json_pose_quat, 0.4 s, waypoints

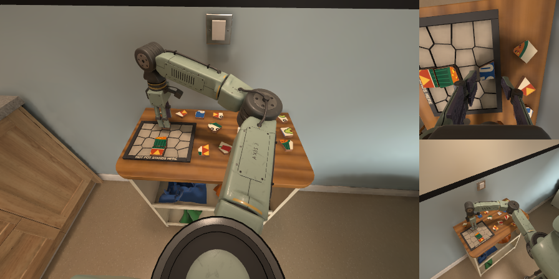R 715 248 907, 0 1 -100, 100 -4 0, 50. Base. Camera 234 9 1342, 66 8 -75, 12 -99 0
{"arm": {"position": [0.715, 0.248, 0.907], "rotation": [0.005, -0.720, -0.694, -0.002], "gripper": 0.050}, "base": [0.000, 0.000, 0.000]}

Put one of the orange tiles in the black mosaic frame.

{"arm": {"position": [0.758, 0.162, 0.911], "rotation": [0.016, -0.894, -0.447, -0.024], "gripper": 0.057}}
